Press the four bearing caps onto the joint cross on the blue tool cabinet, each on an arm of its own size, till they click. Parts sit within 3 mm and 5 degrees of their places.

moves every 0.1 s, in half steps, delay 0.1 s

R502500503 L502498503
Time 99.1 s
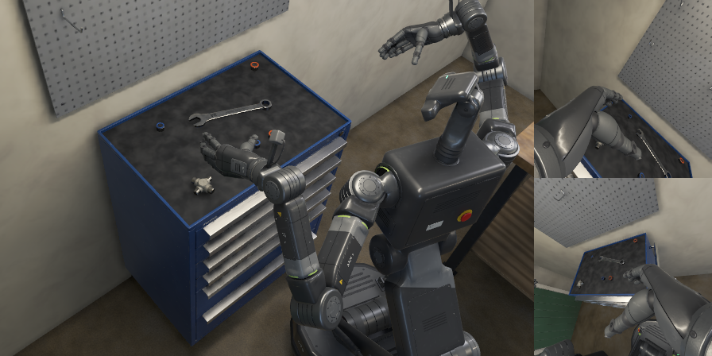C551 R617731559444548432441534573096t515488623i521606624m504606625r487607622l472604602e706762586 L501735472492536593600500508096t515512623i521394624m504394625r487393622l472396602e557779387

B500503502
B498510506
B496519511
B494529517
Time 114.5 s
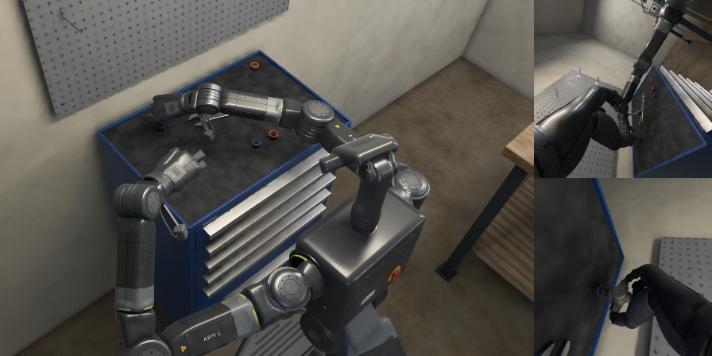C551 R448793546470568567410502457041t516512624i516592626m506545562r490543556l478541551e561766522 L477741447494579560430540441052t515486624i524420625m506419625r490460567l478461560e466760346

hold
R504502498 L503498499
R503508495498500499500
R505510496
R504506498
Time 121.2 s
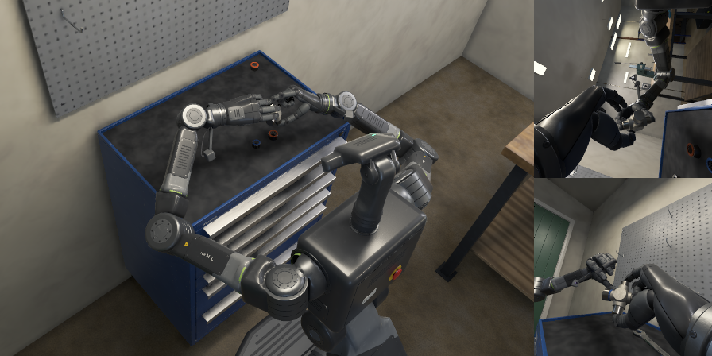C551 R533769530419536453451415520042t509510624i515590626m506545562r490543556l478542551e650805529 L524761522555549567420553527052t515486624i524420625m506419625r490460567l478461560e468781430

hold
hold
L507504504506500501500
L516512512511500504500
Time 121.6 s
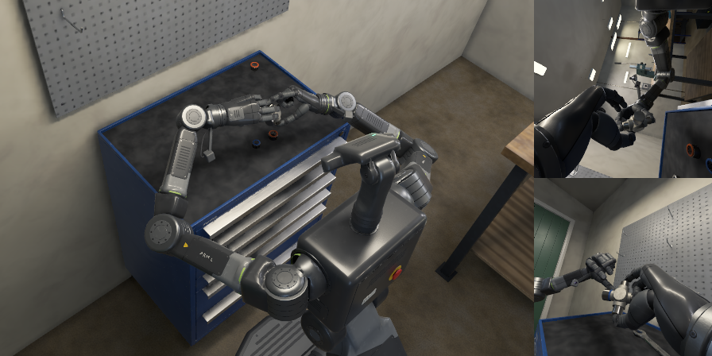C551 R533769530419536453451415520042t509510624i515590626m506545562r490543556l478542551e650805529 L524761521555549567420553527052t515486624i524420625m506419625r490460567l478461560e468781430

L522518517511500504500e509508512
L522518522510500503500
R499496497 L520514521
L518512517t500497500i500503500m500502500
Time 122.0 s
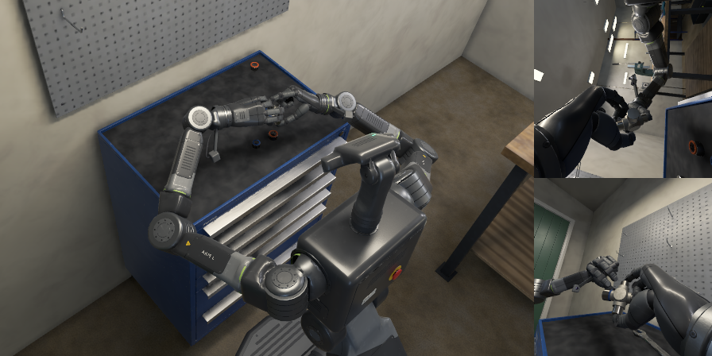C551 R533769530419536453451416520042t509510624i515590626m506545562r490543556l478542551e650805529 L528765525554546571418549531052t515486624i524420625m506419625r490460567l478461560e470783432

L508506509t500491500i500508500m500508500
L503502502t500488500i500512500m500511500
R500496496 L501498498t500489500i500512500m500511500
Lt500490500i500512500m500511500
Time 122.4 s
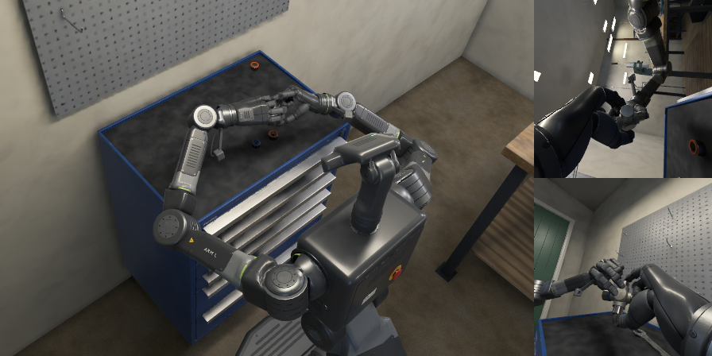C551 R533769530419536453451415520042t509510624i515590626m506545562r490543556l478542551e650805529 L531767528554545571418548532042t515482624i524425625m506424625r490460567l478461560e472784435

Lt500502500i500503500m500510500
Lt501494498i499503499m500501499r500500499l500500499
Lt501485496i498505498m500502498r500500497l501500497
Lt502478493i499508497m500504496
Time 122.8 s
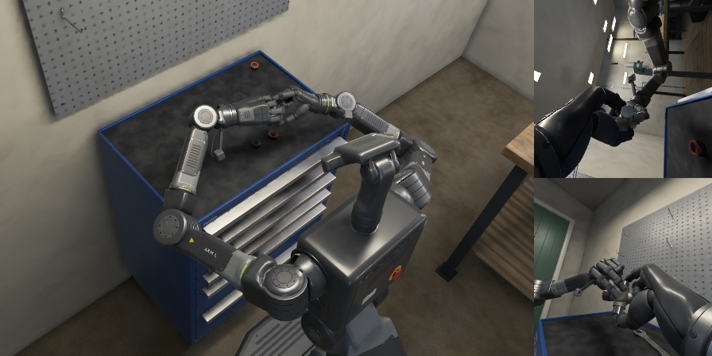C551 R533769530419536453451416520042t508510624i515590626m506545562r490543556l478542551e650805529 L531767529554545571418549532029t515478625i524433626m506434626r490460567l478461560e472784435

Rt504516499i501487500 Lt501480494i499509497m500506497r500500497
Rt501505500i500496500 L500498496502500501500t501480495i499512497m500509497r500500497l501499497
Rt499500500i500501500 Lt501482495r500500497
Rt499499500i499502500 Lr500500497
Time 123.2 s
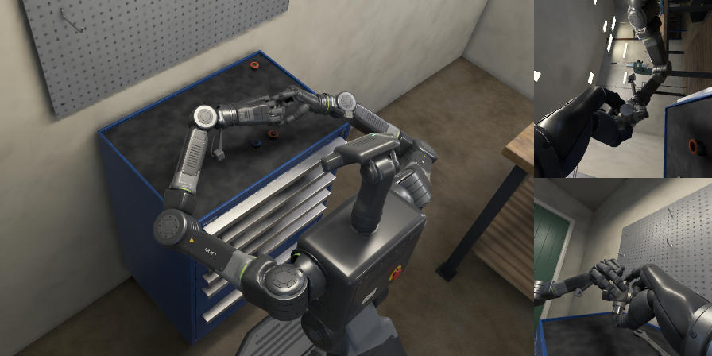C551 R533769530419536453451415520043t509509624i516590626m506545562r490543556l478542551e650805529 L531767529554545571418548532027t515474624i524432625m506432624r490460563l479461557e472784435

Rt500499500i499503500 Lt501480494r500500497l500500498
Rt501499500i500503500
Rt502494500i500506500m500500502r500499501l500499501 Lt501480495i498511497r500499497l500500498
Rt505485500i500509499m500499506r500499502l501497503
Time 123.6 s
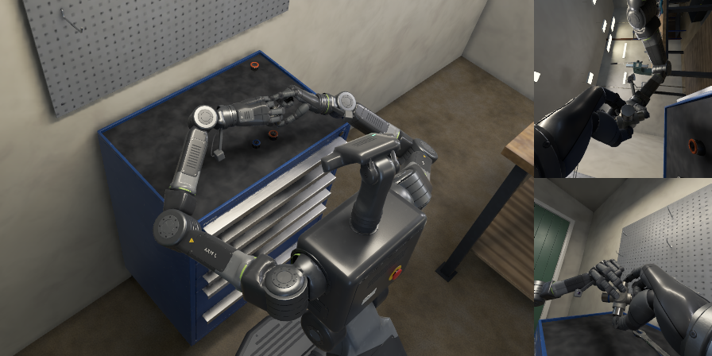C551 R533768530419536453451415520048t508506624i515593626m506545562r490543556l478542551e650805529 L531767529554545571418548532027t515475624i524433626m507433625r490460559l479460554e472785435

Rt506486500r500498506l501497505
Rt505493500i500502499m500500506r500499504l501498506 Li499510497r499499498l500499499
Ri500498500m500500506r500498506
Rm500500505r500499505l500500503
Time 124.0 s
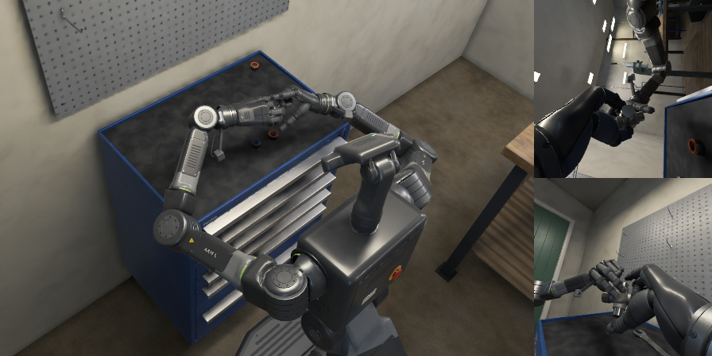C551 R533768530419536453451415520065t514492624i515602625m506544568r490541560l479539555e650805529 L531767529554545571418548532027t515475624i524433625m507433625r490459557l479460552e472785435

Rm500500504 Lm499507498r500498499l500499499
R502498497l500500502
R504498498r500500501
R516490504
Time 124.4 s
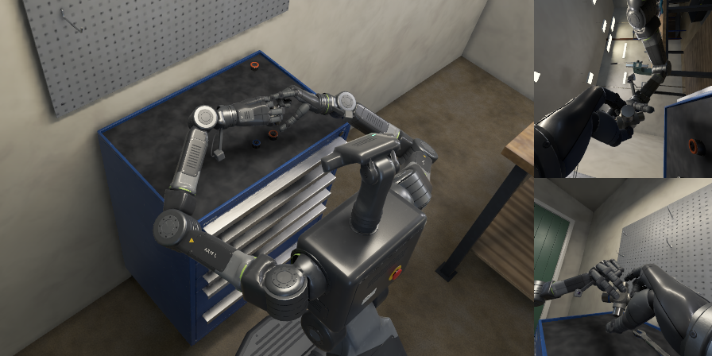C551 R533769530419536453451415520063t515494624i515600625m506544574r490540565l478539558e650805529 L531767529554545571418548532027t515475624i524434625m506433625r490457556l478458551e472785435

R531482515t500498500i500502500e513500493
R541478525507504499500t500497500i500503500
R542476531514508499500 L499494497500498500500
R529478530524514498500i500501500 L502488501500494504500
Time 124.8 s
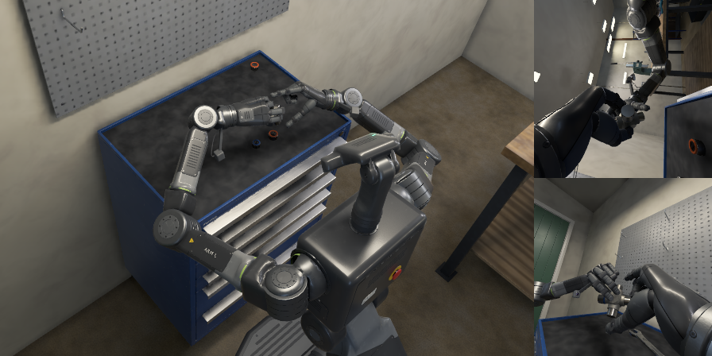C551 R538767533419536454451415520065t515493624i515601625m506544574r490540566l478539559e653804528 L531767529554545571418548532027t515475624i524434625m506433625r490457556l478458551e472785435

R513484526530518496500 L504486505500490512500
R504486525532518495500 L510494515501486519500
R502486529534518496500 L513508526502480524500
R505486532534520496500 L516528532503478527500
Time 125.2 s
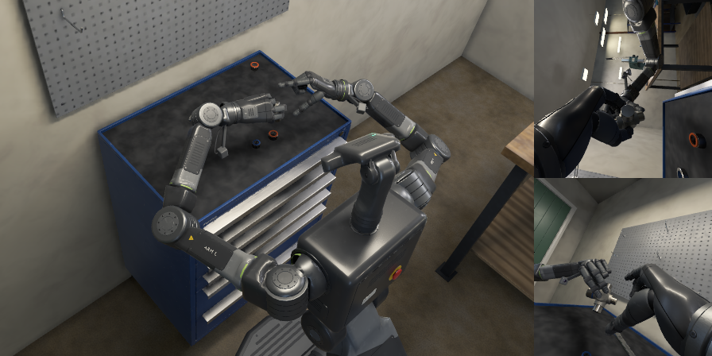C551 R543763540416545471451414509067t515491624i515603625m506544574r490540566l478539559e658798529 L531766530547548574414543527027t515475624i524434625m506433625r490457556l478458551e471780435

R505486532533520498500 L517548535503476527500e500472504
R505486532533520498500 L517560530503476527500e500472504
R503486531531520497500 L515562527503476527500e502468505
R503486527530518496500 L513564521503476527500
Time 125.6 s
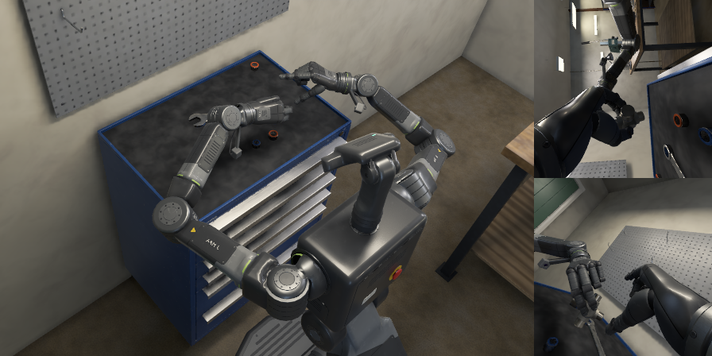C551 R544761549414551495449414495068t515491624i515603625m506544574r490540566l478539559e660793530 L534775539524554581404525512027t515475624i524433625m506433625r490457556l478458551e471774436

R502490522524514498500 L512560516503478527500
R503492515517510498500 L508546509502482522500
R501494510513508498500 L505530503503488515500
L502514497
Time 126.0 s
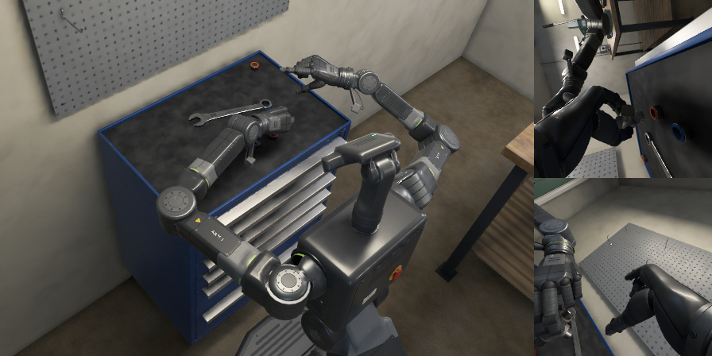C551 R544759556416552515446417484068t515491624i515603625m506544574r490540566l478539559e662789530 L536789544499555583400505496027t515475624i524433625m506433625r490457556l478458551e472766438

L500502496
hold
hold
hold
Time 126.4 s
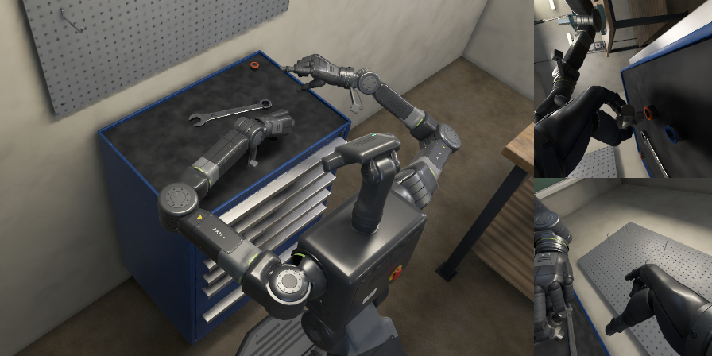C551 R544759557417552520445418483068t515491624i515603625m506544574r490540566l478539559e662788530 L536792544494554584400500492027t516475624i524433625m506433625r490457556l478458551e473765438

hold
L500500496498498499500
L500506496496498500500
L500508496e502498504
L499508497e502500504
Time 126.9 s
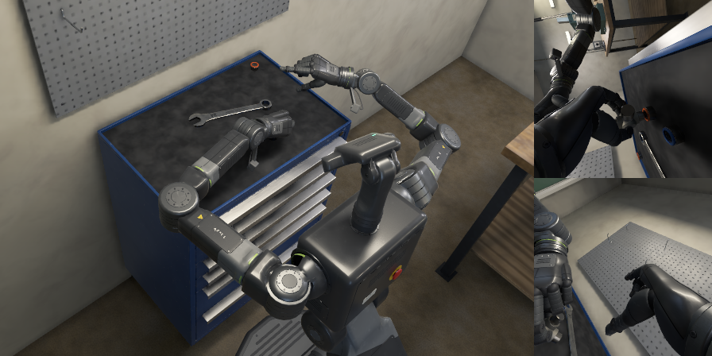C551 R544759557417552520445418483068t515491624i515603625m506544574r490540566l478539559e662788530 L536794544493556583400500491027t516475624i524433625m506433625r490457556l478458551e473765439

L499508497e502504504
L500506496e500504500
Le500502500
L500498496
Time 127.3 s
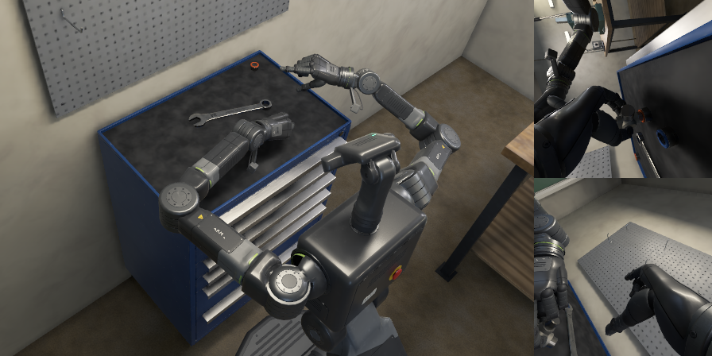C551 R544759557417552520445418483068t515491624i515603625m506544574r490540566l478539559e662788530 L536796544493556582400500491027t516475624i524433625m506433625r490457556l478458551e473765439

hold
hold
L499504497t501476492i498513496m500510496
L499514497t503464485i497519494m499516493
L500520496t503460482i497521492m499518492
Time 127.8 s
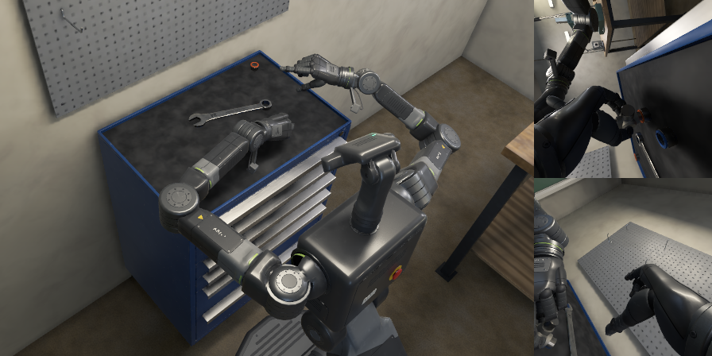C551 R544759557417552520445418483068t515491624i515603625m506544574r490540566l478539559e662788530 L536797544493556583400500491027t515475624i524433625m506433625r490457556l478458551e473766439

R499496497 L500520496t504459482i497523492m499519492
L500524496
L499528497i497522492m500520491
hold
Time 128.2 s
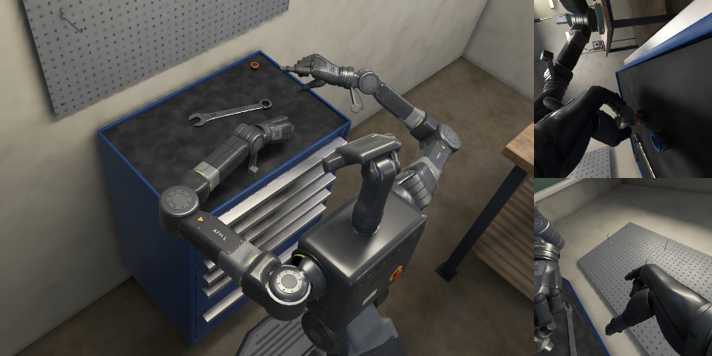C551 R545759557417552520445418482068t515491624i515603625m506544574r490540566l478539559e662788530 L536799544493555584400501492025t511474624i524435625m505433625r490457556l478458551e473768439

hold
L497512498
L498500499
L498488499e502486504
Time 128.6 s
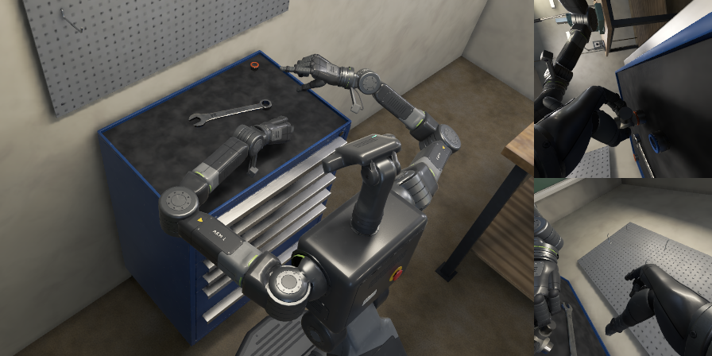C551 R545759557417552520445418482068t515491624i515603625m506544574r490540566l478539559e662788530 L536799544493555583400501491025t511474624i524435625m506433624r490457556l478458551e473768439

L498480496e500482500
L498480496e502486501
L500484496e502492501
Le502498501
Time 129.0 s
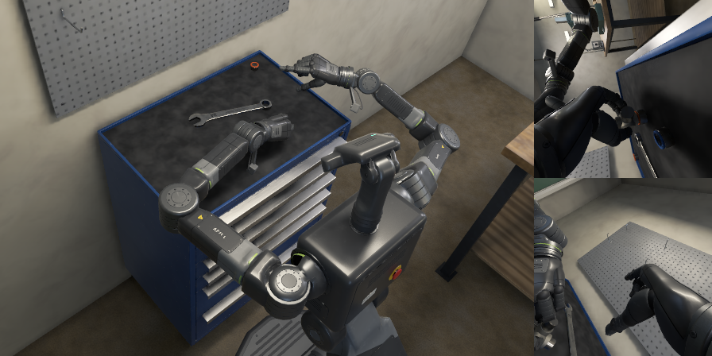C551 R544759558417552519445418483068t515491624i515603625m506544574r490540566l478539559e662788530 L536797545493556582400500491026t513475624i525435625m507433624r490457556l478458551e473766439

hold
L499492497t505461483i496519493m499517493
L499476497t504466486i497517494m499515494
L500458496499500497500t504469489i497515495m499513495
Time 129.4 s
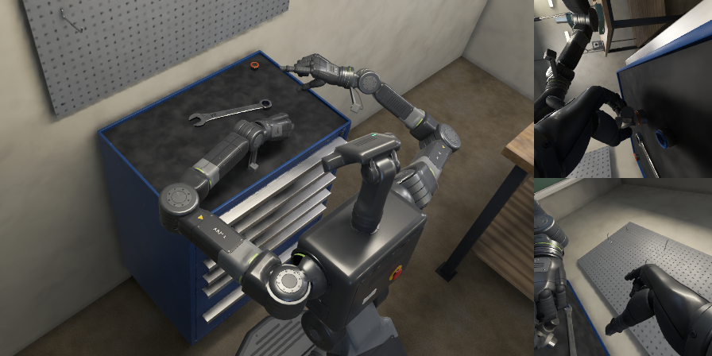C551 R544759558417552520445418483068t515491624i515603625m506544574r490540566l478539559e662788530 L536796544493556582400500491026t513475624i524435625m507433624r490457556l478458551e473766439

L498450495495494493500t503472491i498514496m499512496
L496456495489486487500t502474491m499511496e503466502
L492470498488480481500t502476492i498513496e503464499
L492488498485478478500t502477493m500511496e503474499
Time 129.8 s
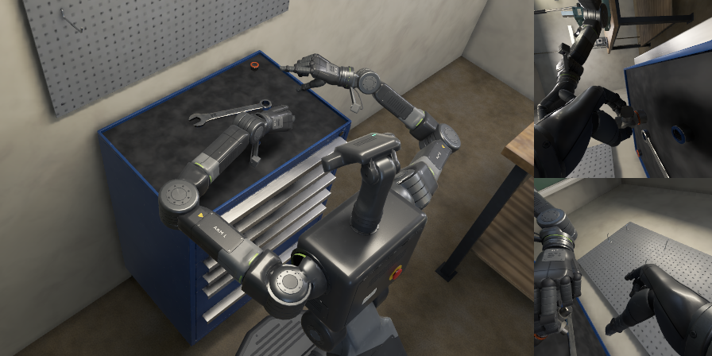C551 R544759557417552520445418483068t515491624i515603625m506544574r490540566l478539559e662788530 L535788544492560580401505487026t513474624i524434626m506433625r490457556l478458551e473761439

L490494497483478477500t501478493e503480499
L491496495483478477500i498512497m500510497
L489494496483478477500t501478494
L489496496482478476500
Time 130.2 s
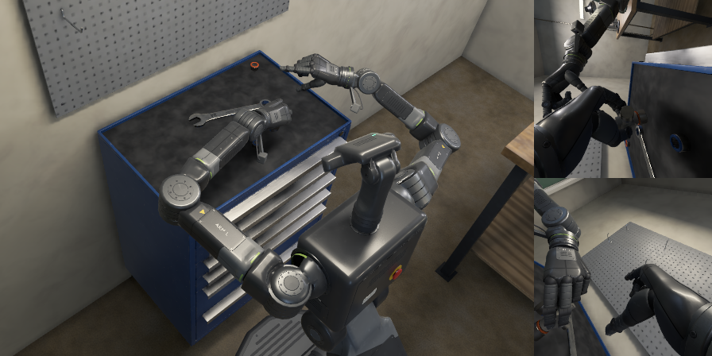C551 R544759558417552520445418483068t515491624i515603625m506544574r490540566l478539559e662788530 L534788544491571570407519469026t513475624i524434626m507433625r490457556l478458551e473756438

L486496497482478479500t501479494
L487498495482478479500i499511497
L487496495483476477500t501478494
L485496494483476477500e503482499
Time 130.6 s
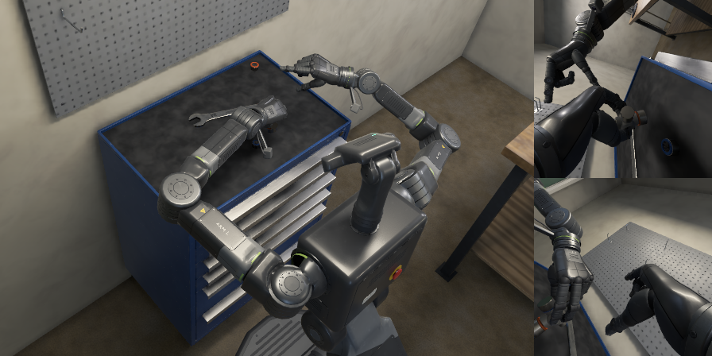C551 R544759558417552520445418483068t515491624i515603625m506544574r490540566l478539559e662788530 L531788543493581558418529451027t512475624i524434626m506433625r490457556l478458551e473754438

L484496496483478477500e501488498
L484498496483478477500e501490498
L484498496483478477500
L484496496482478479500
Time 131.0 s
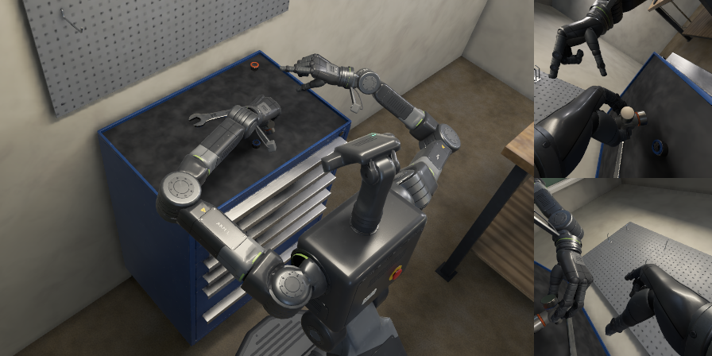C551 R544759558417552520445418483068t515491624i515603625m506544574r490540566l478539559e662788530 L528789543499588547433534434027t511475624i524435626m507433625r490457556l478458551e473751437

L485498494481478478500
L487496495483478477500
L484496496483476477500
L482498495482476479500
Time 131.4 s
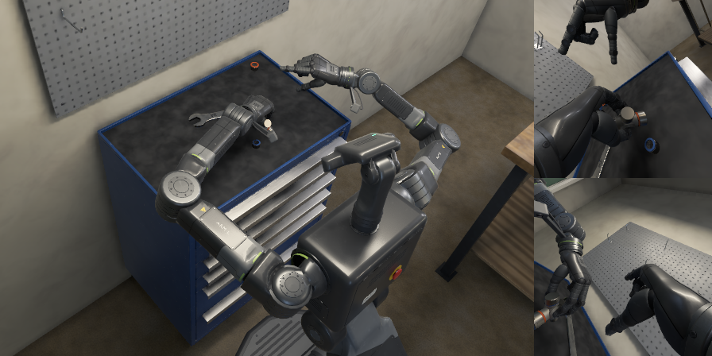C551 R544759558417552520445418483068t515491624i515603625m506544574r490540566l478539559e662788530 L525790542509593535452535419026t510475624i524435626m507433625r490457556l478458551e473751436

L484498496483478477500
L484498496483478477500e502494501
L482498495482478476500e502494501
L484498496482478479500e502496501
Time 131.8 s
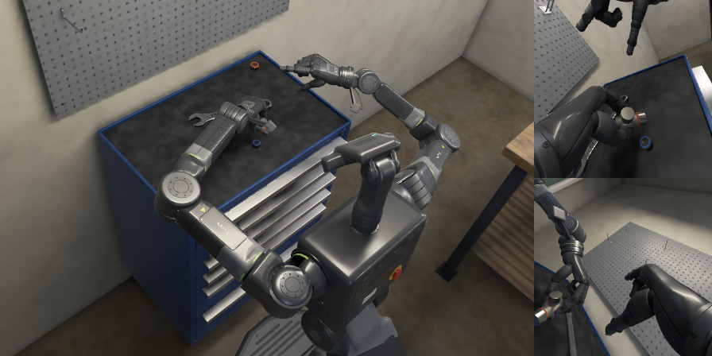C551 R544759558417552520445418483068t515491624i515603625m506544574r490540566l478539559e662788530 L522791541520595525473530408026t510475624i524435626m507433625r490457556l478458551e473750436

L484498496483478477500e500500500
L484498496483478477500t505479494i498509497m499510496e500500500
L482498495483476477500e500498500
L485500494482476479500e500500500
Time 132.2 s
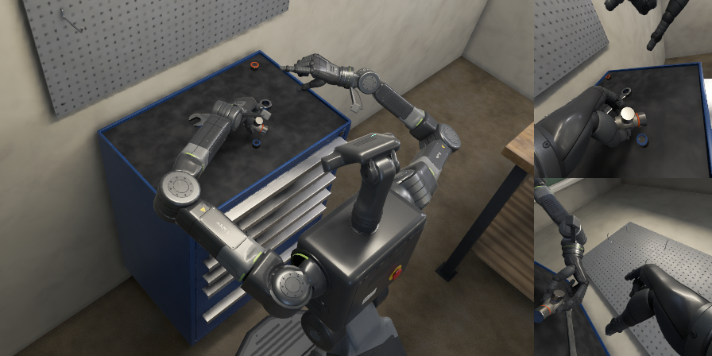C551 R544759558417552520445418483068t515491624i515603625m506544574r490540566l478539559e662788530 L519791541532593518490521403026t509475624i524435626m507433625r490457556l478458551e473750435

L487498495482478479500e502498501
L489498496483478477500e502498501
L489498496483478477500e502498501
L490500494484480479500e500502500
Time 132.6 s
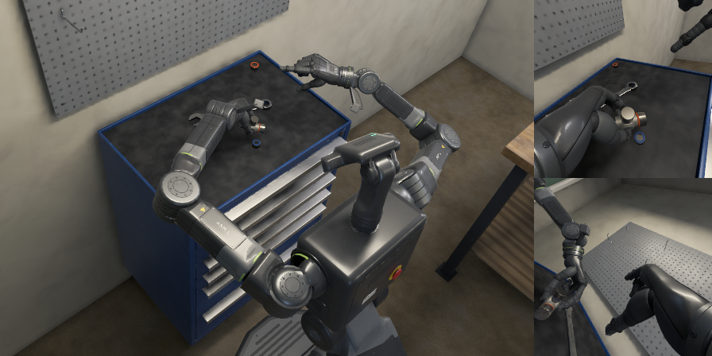C551 R544759558417552520445418483068t515491624i515603625m506544574r490540566l478539559e662788530 L516792540544589512510508401026t510475624i524435626m506433625r490457556l478458551e472749435

L491498495487484483500e501504503
L493496496491488488500e502498504
hold
hold
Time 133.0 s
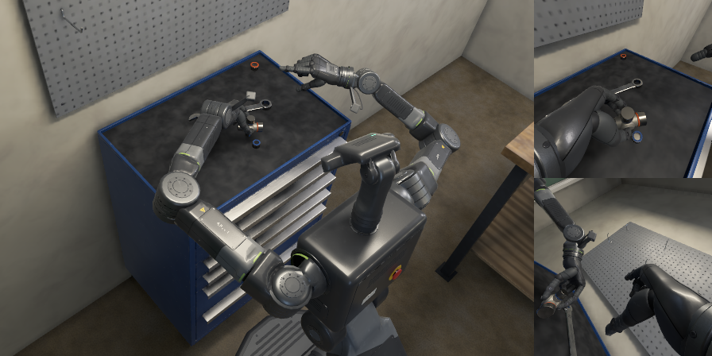C551 R544759558417552520445418483068t515491624i515603625m506544574r490540566l478539559e662788530 L515793540556582509525494403026t510475624i524435626m506433625r490457556l478458551e472749435

L500494496500500500500
hold
L505496491501500498500
L517498482503500495500
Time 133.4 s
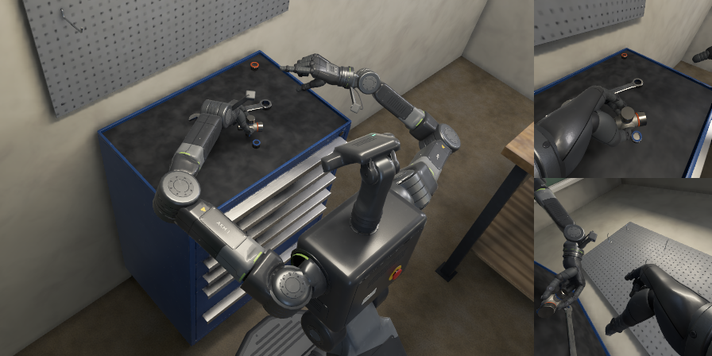C551 R544759558417552520445418483068t515491624i515603625m506544574r490540566l478539559e662788530 L515792540557582509526493404026t510475624i524435626m506433625r490457556l478458551e472749435

L525498475501500494500
L528500475501500494500
L521502480503500495500
L511506488
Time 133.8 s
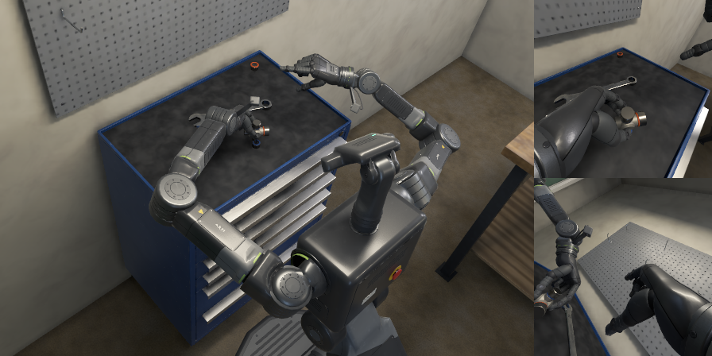C551 R544759557417552520445418483068t515491624i515603625m506544574r490540566l478539559e662788530 L520793536560579511525494404026t510475624i524435626m506433625r490457556l478458551e471749432

L502508497
L499510497
L499506497
hold
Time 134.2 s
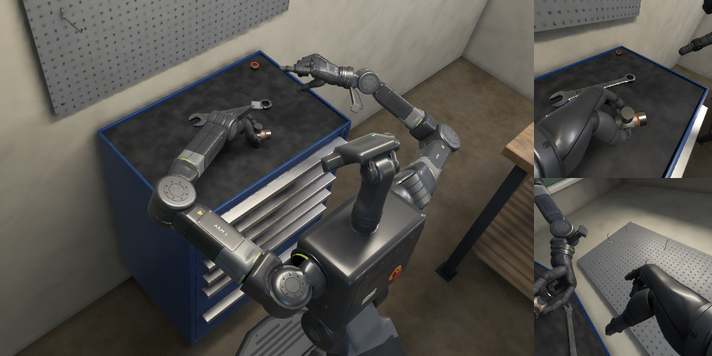C551 R544759558417552520445418483068t515491624i515603625m506544574r490540566l478539559e662788530 L521796535561579511525494403026t510475624i524435626m506433625r490457556l478458551e470750432

hold
L500494496
Lt506479495m500511495
L499500497t507469490i498515495m500516493
L499510497t508460483i497520492m499520490
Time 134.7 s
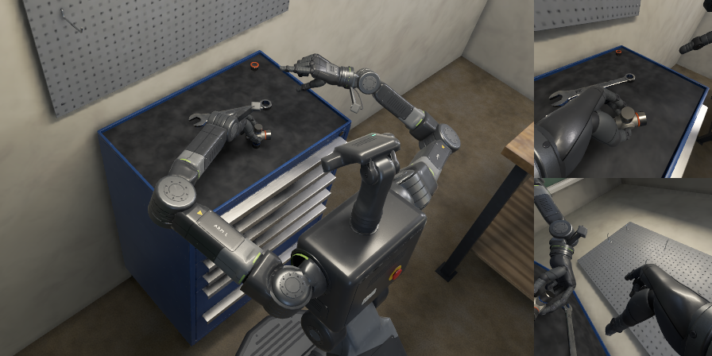C551 R544759558417552520445418483068t515491624i515603625m506544574r490540566l478539559e662788530 L521796535561579511525494403026t511475624i524435626m506433625r490457556l478458551e470750432

L500518496t508459482m499520490
L500520496t508458482i497521492m499521490e501506503
L500524496e503504506
L500528496
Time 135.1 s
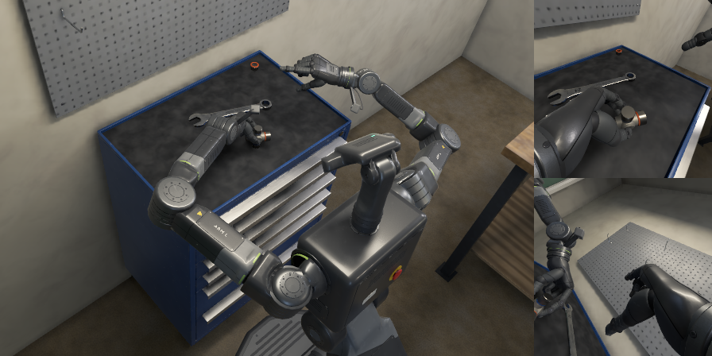C551 R544758557417552520445418482068t515491624i515603625m506544574r490540566l478539559e662788530 L521798535561578512525495403025t512475624i523435625m506434624r490457556l478458551e470751432

L500530496
L502528497t507457481i497522492m499519493
L502522497
L502510497
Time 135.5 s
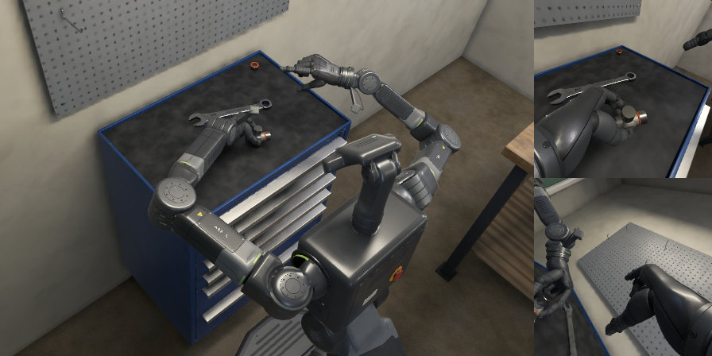C551 R545759557417552520445418482068t515491624i515603625m506544574r490540566l478539559e662788530 L521799535561578513526496403025t514475625i523435625m507434624r490457556l478458551e470751432

L502496497
L502486497
L503480495
Lm498520491
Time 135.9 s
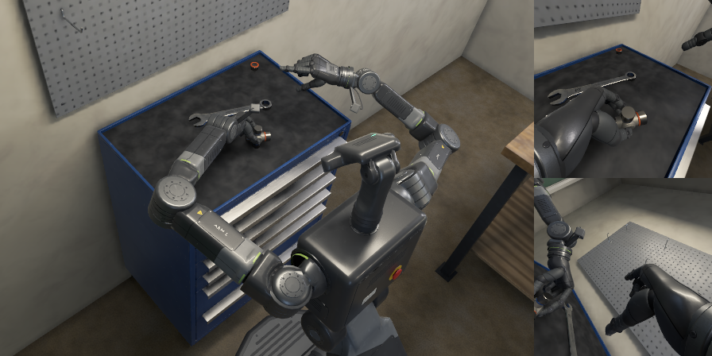C551 R544759558417552519445418483068t515491624i515603625m506544574r490540566l478539559e662788530 L521798535561579511525494403025t512475624i523435626m508434625r490457556l478458551e470751432

L500488496
hold
hold
hold
Lt509457480
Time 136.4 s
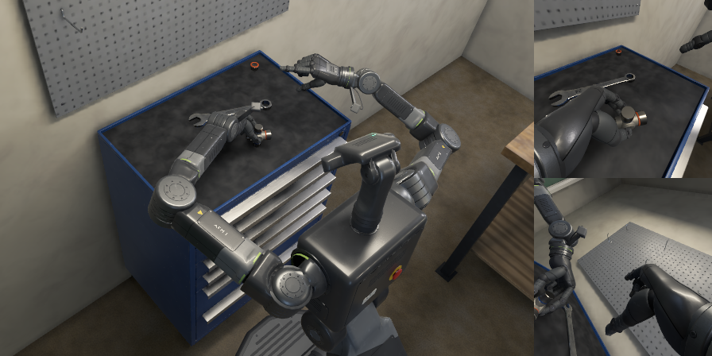C551 R544759558417552520445418483068t515491624i515603625m506544574r490540566l478539559e662788530 L521797535561579511525494403025t512475624i523435626m507434625r490457556l478458551e470750432

Rt500499500i502501500m500500504
Ri504502500m499503522
Rt501498500i507502500m499525543
Rt501498499i507502500m500549544
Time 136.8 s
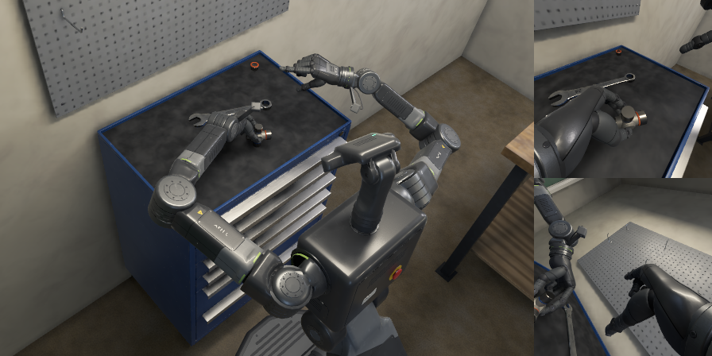C551 R544759558417552520445418483069t515490624i518604624m505544588r490540566l478539559e662788530 L521797535561579511525494403025t512474624i523435626m507434625r490457556l478458551e470750432

Rm501558529
Rt500499500m501537509
Rm501520501
Lt510458481m498521490
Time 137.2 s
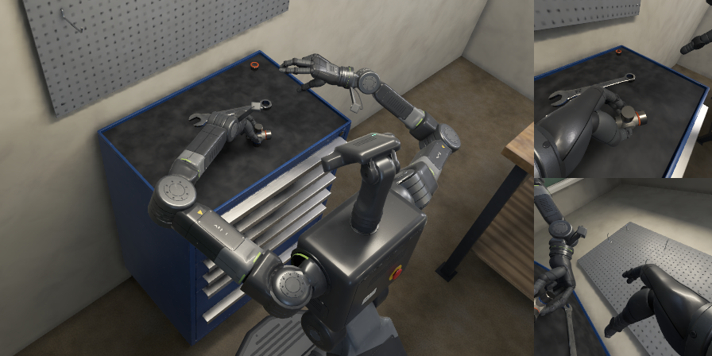C551 R544759558417552520445418483096t515488623i523605625m506601626r490540566l478539559e662788530 L521797535561579511525494403025t512474624i523435626m507434625r490457556l478458551e470750432

hold
Rt500501500i500499500 L500492496t509460483i498521492m498519491
Rt500506502i500497501m500497500 L500476496t507465486i498519493m499516493
Rt500502501i500499501m500498500 L498458496501500498500t505468488i499517494m500514494
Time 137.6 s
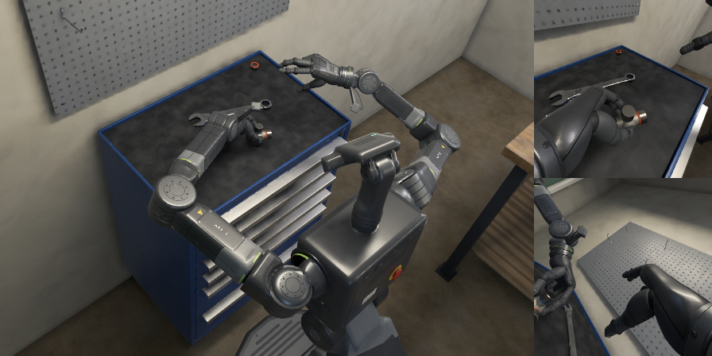C551 R544759558417552520445418483096t515489623i523603625m506606626r490540566l478539559e662788530 L521796535561579511525494403026t515475625i523434626m506434625r490457556l478458551e470750432

L492446502502496492500t505470490i498516495m500513495
L486446508506490485500t504472491i499515495m500512495
L479456516510486478500t504474492e493504492
L475466520510484474500t504474492i498514495m499511495
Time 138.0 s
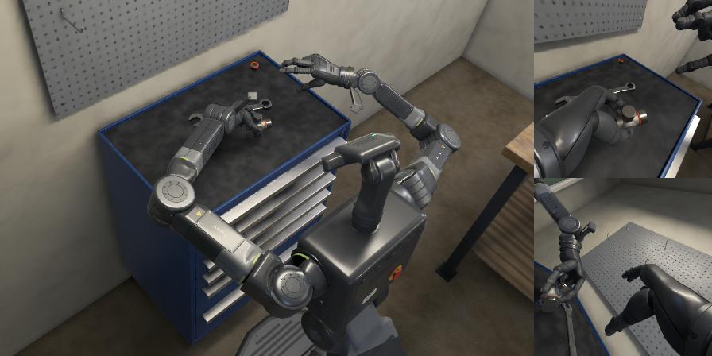C551 R544759558417552520445418483096t515490624i523603625m506604626r490540566l478539559e662788530 L520786537566574516529495405026t514475625i524434626m506434625r490457556l478458551e470748431

L473472524511482472500t504475493i498513496m499511496
R498498496 L471472527511482472500m499510496
R490498490506502501500 L471470527511482472500t505475493
R475496484513502501500 L471470527511482472500t505476493i498512496
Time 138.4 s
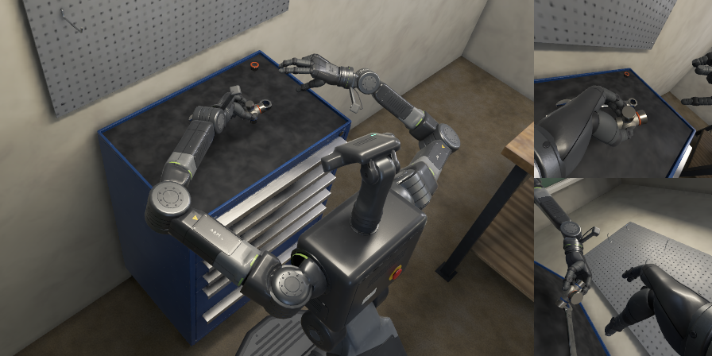C551 R544759558417552520445418482096t515490624i523603625m506604626r490540566l478539559e662788530 L514780544576557531541495409027t514476625i524435626m506434625r490457556l478458551e468752429

R454496472522504498500 L472470525512482470500
R436496464526506499500 L471472527512482470500
R432498462531506499500 L473472528511482472500t504476493
R437500469532506500500 L474472526511484472500
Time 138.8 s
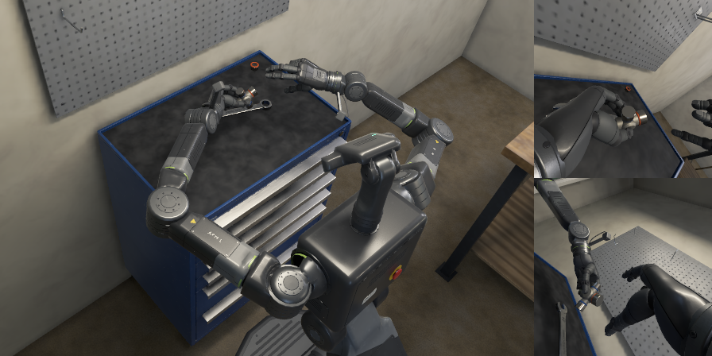C551 R533759552418548531444423471096t515490624i523603625m506604626r490540566l478539559e657786534 L508774551581537545551493414027t514476625i523435626m506434625r490457556l478458551e467758430

R433510488530506501500 L477474524511484472500
R430518506522504501500 L482478520510484474500
R441520515513502501500e442522513 L488482514509486480500
R461516512e464510507 L492488507507490488500
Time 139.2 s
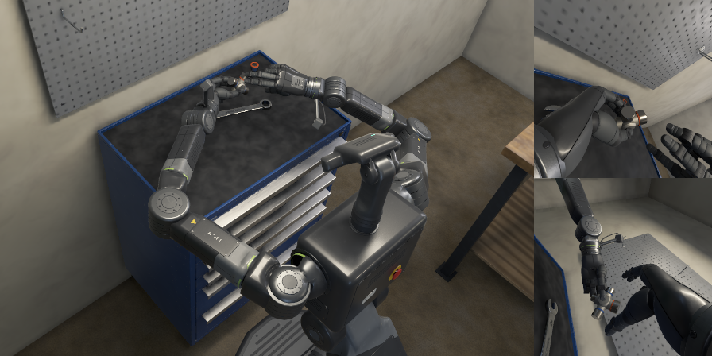C551 R520761551419541541443429460096t515490624i523603625m506604626r490540566l478539559e642791538 L504769557581518556558488420026t513476625i523435626m506434625r490457556l478458551e468761432

R483506506503502499500e482504504 L498490499504496493500
R497498498 L502492497
hold
hold
